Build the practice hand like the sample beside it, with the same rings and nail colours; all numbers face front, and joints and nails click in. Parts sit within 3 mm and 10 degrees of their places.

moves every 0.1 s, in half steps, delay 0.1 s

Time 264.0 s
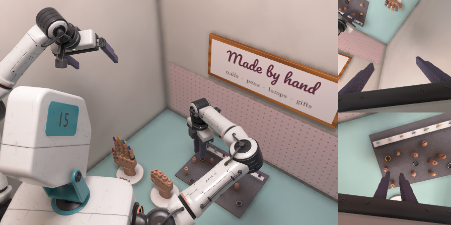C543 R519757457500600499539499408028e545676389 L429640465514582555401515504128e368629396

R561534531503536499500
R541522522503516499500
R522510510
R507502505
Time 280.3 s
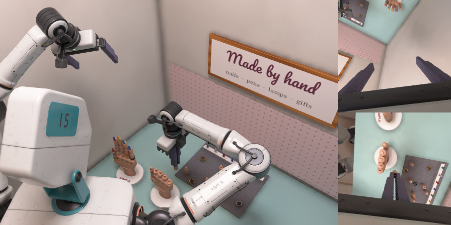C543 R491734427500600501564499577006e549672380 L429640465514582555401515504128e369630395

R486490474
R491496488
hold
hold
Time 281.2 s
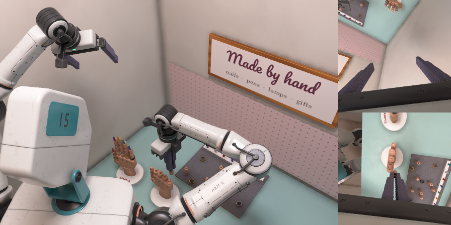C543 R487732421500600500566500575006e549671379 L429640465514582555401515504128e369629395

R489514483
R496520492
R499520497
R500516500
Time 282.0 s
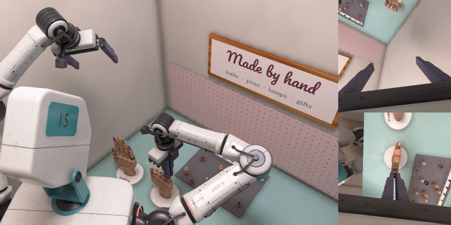C543 R485737417500600500566500575006e550672379 L429640465514582555401515504128e369629395

R500528500
R500532500
R500526500
R500524500
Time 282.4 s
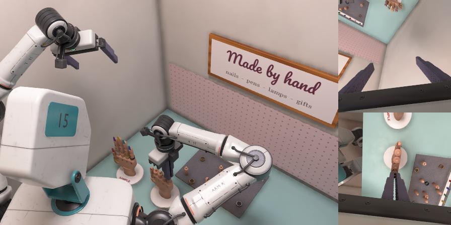C543 R485739417500600500566500575006e550673379 L429640464514582555401515504128e368629396

R500514500
R500504500
R500502500
hold
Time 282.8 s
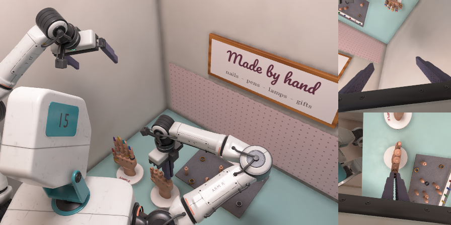C543 R485739417500600500566500575006e550673379 L429640465514582555401515504128e368629396

hold
R500502500500500500510
R500502500500500500508
hold
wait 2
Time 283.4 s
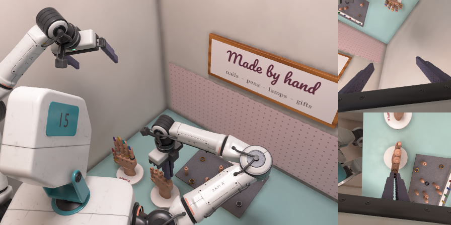C543 R485739417500600500566500575009e550673379 L429640465514582555401515504128e369629395

R500502500
R500494500e500492496
R500482500e498486495
R500466504500500500516
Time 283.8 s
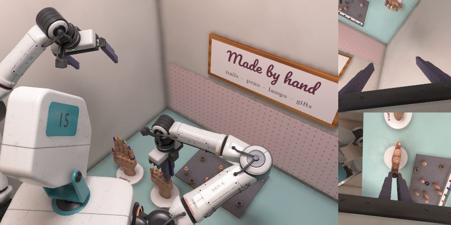C543 R485738417500600500566500575014e550672379 L429640465514582555401515504128e369630395

R504452508500502500500
R511460521500510500500
R522484540500518500500
R531514560500538500500
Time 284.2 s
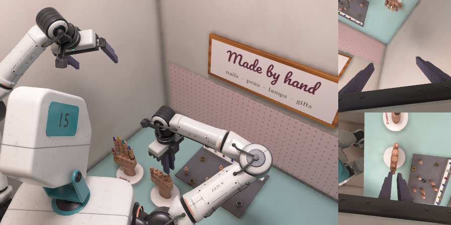C543 R486730419500600500568500573024e549670378 L429640465514582555401515504128e369629395

R538542576500564500500
R541560581500580500500e492510523
R541568581501588498500
R541574581503590499500
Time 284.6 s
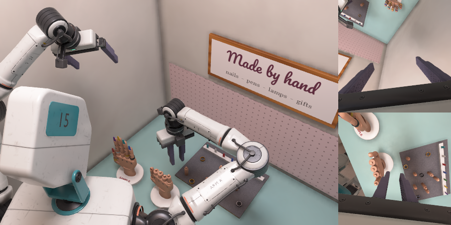C543 R494737435499600499593501537030e548672382 L429640465514582555401515504128e368629395

R541580579503590499500
R538578571503580499500
R532572563503558499500
R523558547503534499500
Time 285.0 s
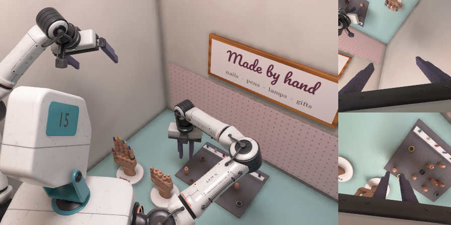C543 R503754452500600499596500472030e545677390 L429640465514582555401515504128e368629395

R513540528503514499500e490508516
R507522515503504499500
R502508507
hold
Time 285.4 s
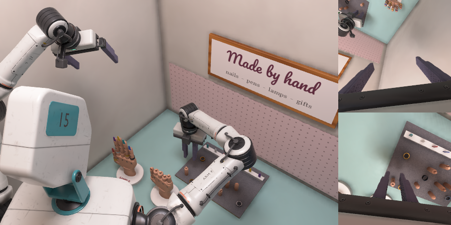C543 R507763459500600500590500457030e542680395 L429640465514582555401515504128e368629395

hold
hold
R496498492500510500483
R494496487500524500500
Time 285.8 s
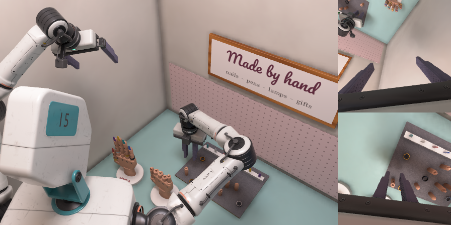C543 R507764459500600500590500456030e542680395 L429640465514582555401515504128e368629395

R493494485500548500500
R492494482500572500500
R490494481500584500500
R492494482500590500500e501484492
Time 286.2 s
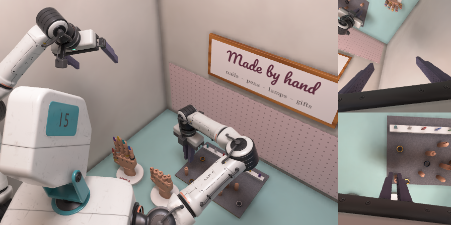C543 R505763455500600500563500422013e543679393 L429640465514582555401515504128e368629395

R492494482499594502500
R490498481499594502500
R492504480498592499500
R494510483498588499500
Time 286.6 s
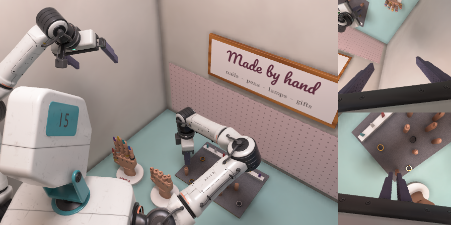C543 R503762451500600500497500400013e544676391 L429640465514582555401515504128e369629396

R495522490500572500500
R496534494500550500500e495502507
R499534497500524500500
R500524500500506500487
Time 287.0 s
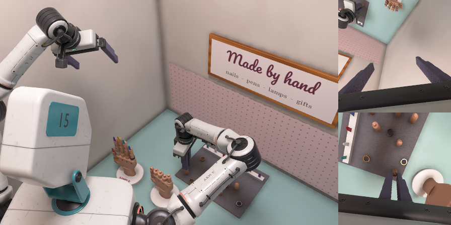C543 R502768449500600500451500413013e544676391 L429640465514582555401515504128e369629395

R500514500
hold
hold
hold
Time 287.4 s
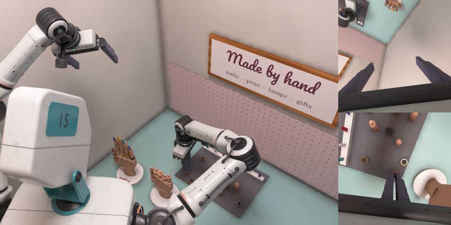C543 R502770449500600500451500413006e544677392 L429640465514582555401515504128e369629395

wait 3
R500490500
R501474498500498500500
R497456497500480500500
R494444493500460500500
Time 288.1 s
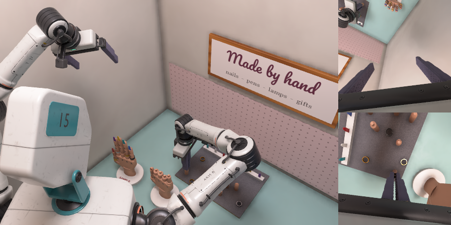C543 R502767449500600500451500413006e544676391 L429640465514582555401515504128e369629395

R493446491500438500500
R491454488500422500500
R491460488498416499500e501488492
R490464486498414499500e500488494
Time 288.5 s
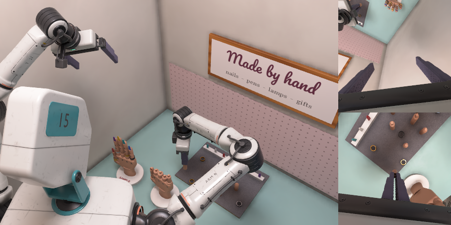C543 R500756447500600501494501400006e545674388 L429640465514582555401515504128e369629395

R488466485500414500500e503494492
R488468485500414500500e506496489
R488468485500414500500e503496492
R487468483500414500500e502496494
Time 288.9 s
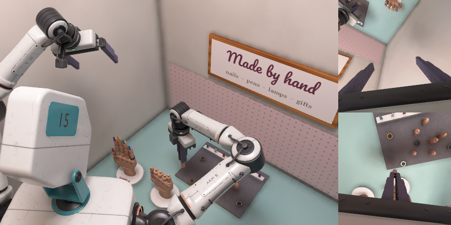C543 R498748443500600500557500418006e546672386 L429640465514582555401515504128e369629395

R485468482500414500500e502496494
R486470480498414499500e501496496
R486472480498414499500e501498496
R484472479499414502500e501500496
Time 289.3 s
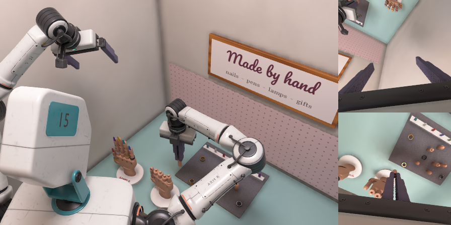C543 R495741439500600500596500471006e546671385 L429640465514582555401515504128e368629395

R482472479499412502500e501498496
R483472477500414500500e499496497
R480472473500418500500e499494497
R477470470500422500500
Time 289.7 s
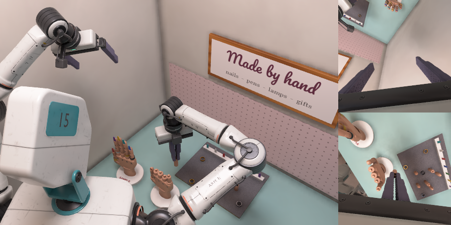C543 R491734435500600500593500537006e547671384 L429640465514582555401515504128e369629395

R471466462498442499500
R468466459498464499500
R474474465500482500500
R484486475
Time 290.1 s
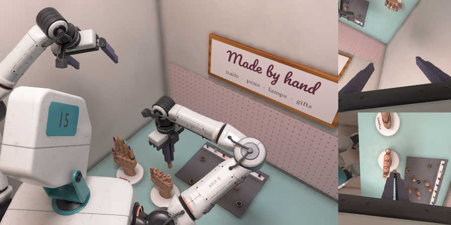C543 R485727427500600501568499574006e546668383 L429640465514582555401515504128e369629395

R491494488497500501500
hold
hold
hold
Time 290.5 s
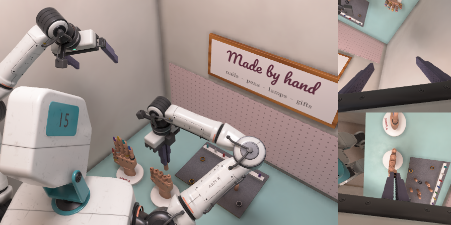C543 R483725423500600500566500575006e545667383 L429640465514582555401515504128e369629395

R495506492
R488512485
R490522488
R494532493
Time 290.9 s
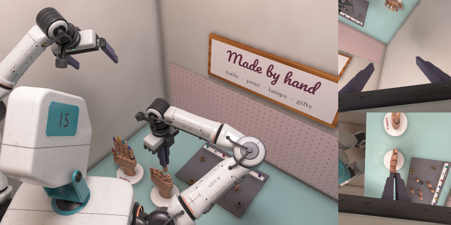C543 R481726422500600500566500575006e545667383 L429640465514582555401515504128e369629395

R497528497
R499518497
R500512500
R500514500e501500498
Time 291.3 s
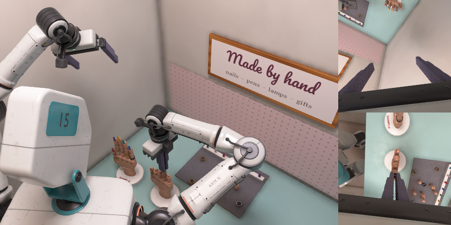C543 R481732421500600500566500575006e546669384 L429640465514582555401515504128e369629395

R500518500e501500498
R500522500
R500528500
R500534500
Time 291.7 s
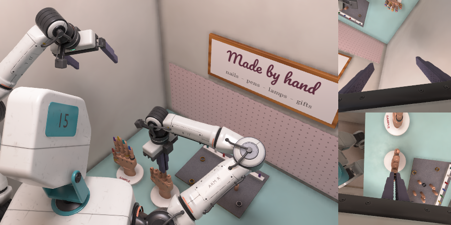C543 R481733421500600500566499575006e546669384 L429640465514582555401515504128e369629395

R500532500
R500526500
R500516500
R500504500
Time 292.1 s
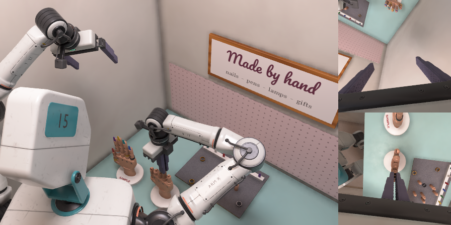C543 R481734421501600501566499575006e546669384 L429640464514582555401515504128e368629396

R500502500
hold
hold
hold
R498502499500500500510
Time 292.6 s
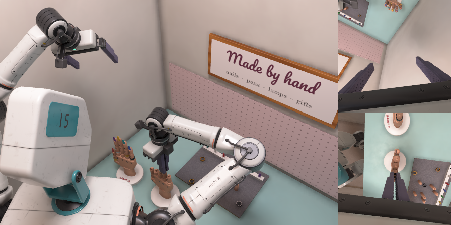C543 R481734421500600500566500575006e546670384 L429640465514582555401515504128e369630395

R498502499500500500508
hold
hold
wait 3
R500502500
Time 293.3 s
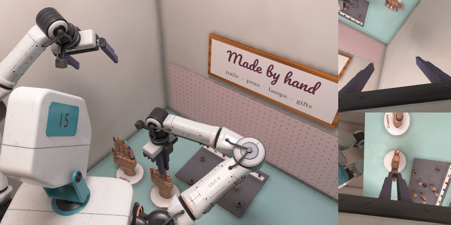C543 R480734421500600500566500575014e546669384 L429640465514582555401515504128e369629395

R500500500
R500490500
R502476501500500500516
R506460502
R513454505500504500500
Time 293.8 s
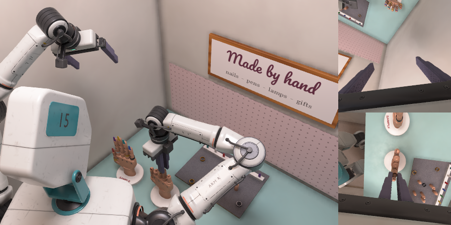C543 R481732421500600500566500575014e546669384 L429640465514582555401515504128e369630395

R533470514500512500500
R557494525500522500500
R576516530500546500500e528522465
R587532530500568500500e529528462
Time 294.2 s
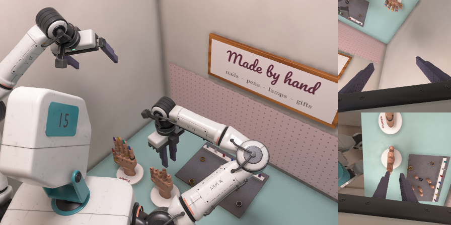C543 R488725424500600500573500569030e548669380 L429640465514582555401515504128e369629395

R588538528500580500500e526530465
R583542524501586498500e522530468
R580544521501588498500e520530469
R579546518501586498500e517528472
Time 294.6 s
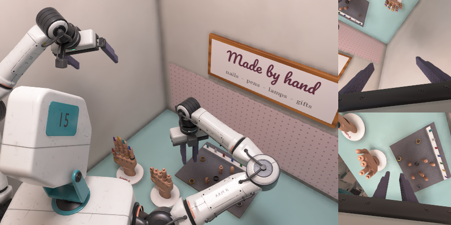C543 R507733430499600500599501516030e554676372 L429640465514582555401515504128e368629395

R578548514501586498500e514526473
R577548511501588498500
R578548509501588498500
R578550507500586500500
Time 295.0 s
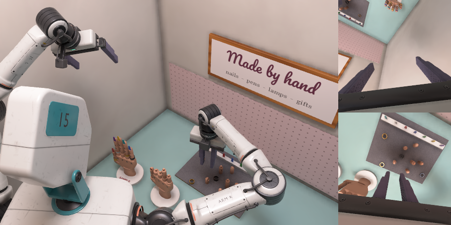C543 R525744433500600500587500450030e557682365 L429640465514582555401515504128e368629395

R581552504500584500500
R585556501501580498500
R581554500501560498500
R571546498501536498500
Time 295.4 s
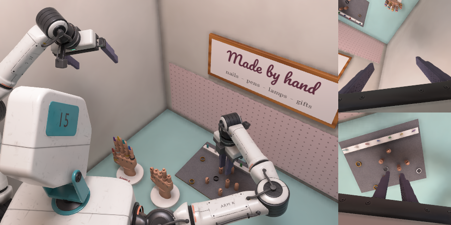C543 R543756434499600500539500408030e559688361 L429640465514582555401515504128e368629395

R549532499501516498500
R528520500
R513508499501500498500
hold
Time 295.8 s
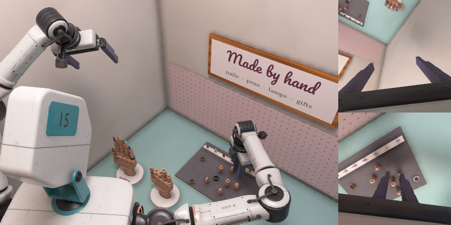C543 R555764433500600500522500402030e560691359 L429640465514582555401515504128e368629396

hold
hold
R492500499500510500483
R484498498500522500500
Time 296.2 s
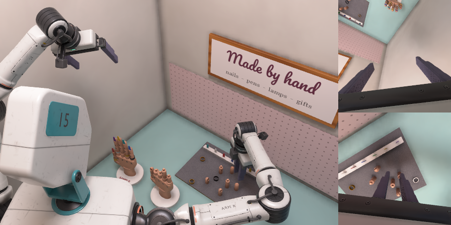C543 R555764433500600500522500402030e560691358 L429640465514582555401515504128e368629395

R481496495500546500500
R479496494500568500500e499492497
R477496494499582502500
R476496495499588502500
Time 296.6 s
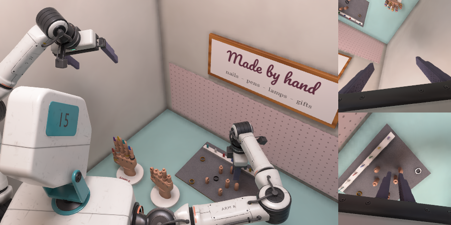C543 R551763432500600500488500401013e560690358 L429640465514582555401515504128e369629396

R476500495500588500500
R479504494500582500500
R482516496500562500500
R486526497499538502500
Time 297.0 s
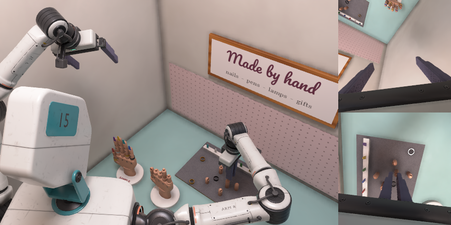C543 R546763431500600500430500429013e560691357 L429640465514582555401515504128e369629395

R492528497499518502500
R498522499500506500487
R500512500
R500504500
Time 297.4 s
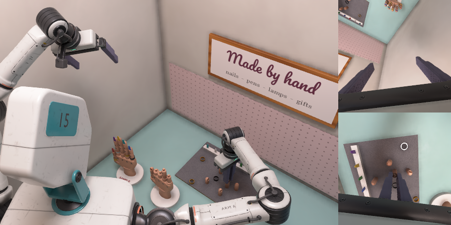C543 R544769431500600500418500443013e560691358 L429640465514582555401515504128e369629395

hold
hold
hold
R500488500
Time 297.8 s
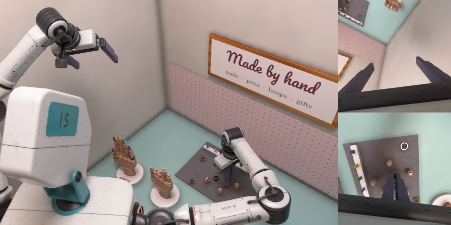C543 R544769431500600500418500443006e560691358 L429640465514582555401515504128e369629395

R497474501500496500500
R487452501500484500500
R473436503500468500500
R464434506498446499500e495472513
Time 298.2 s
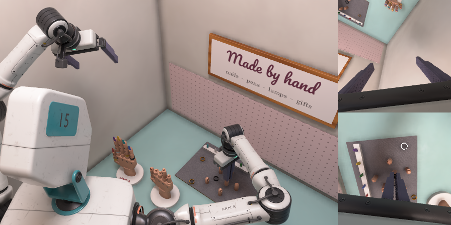C543 R543763431500600501421500438006e560691358 L429640465514582555401515504128e369629395

R459442506498426499500
R459450506500416500500
R460460504499414502500
R463464503499414502500
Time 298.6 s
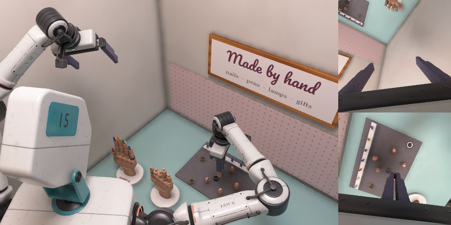C543 R535750433500600500463500407006e559686361 L429640465514582555401515504128e369630395

R461464503500412500500
R461464503500412500500e492476516
R461466501500414500500
R460468500500414500500
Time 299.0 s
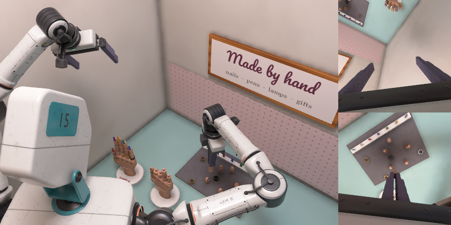C543 R526742433500600500529500404006e557682365 L429640465514582555401515504128e369629395

R460468500500412500500
R458468499499412502500
R458470497499414502500
R456470497500414500500e489482519
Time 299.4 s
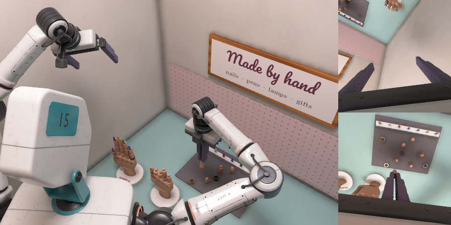C543 R517734433500600500583500444006e555678370 L429640465514582555401515504128e369629395

R456470497500412500500e487478519
R457470495499412502500e487480519
R457470495499414502500e486484520
R451470493500414500500e483482524
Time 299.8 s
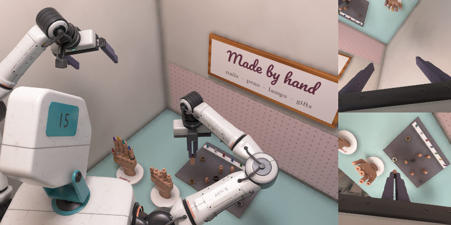C543 R507728432500600500600500508006e552674374 L429640465514582555401515504128e369629395

R444470490500416500500e480480527
R429464485500426500500e474472531
R417462478499442502500
R415472475499468502500
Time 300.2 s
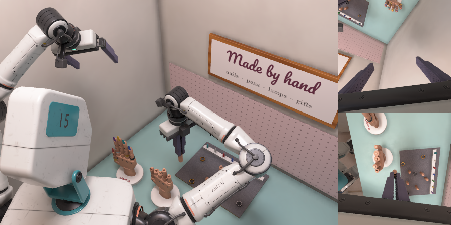C543 R494720430500600500576500565006e548669380 L430640465514582555401515504128e369630395

R424488476
R449502481
R474512490
R489510496
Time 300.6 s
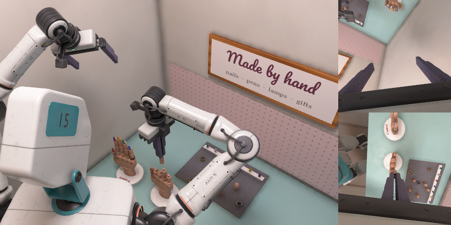C543 R478717425500600500566500575006e541663387 L429640465514582555401515504128e369630395

R498504499
hold
hold
R500508500
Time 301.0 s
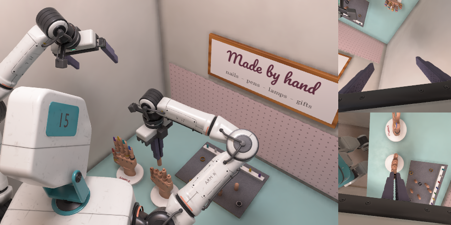C543 R477718425500600500566500575006e541664387 L429640465514582555401515504128e369630395

R500518500
R499530502
R498540499e503510503
R500540500e504508501
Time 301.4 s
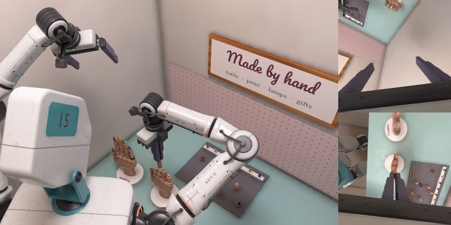C543 R476723425500600500566500575006e541665388 L429640465514582555401515504128e369630395

R500532500
R500522500
R500516500
R500512500
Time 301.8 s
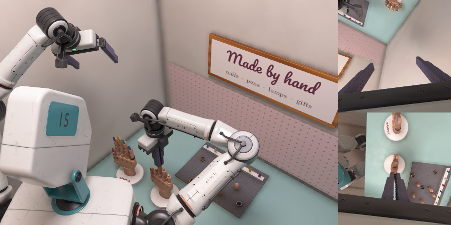C543 R476730425500600500566500575006e542667388 L429640465514582555401515504128e368629395

R499512502
R499518502
R500522500
R500526500
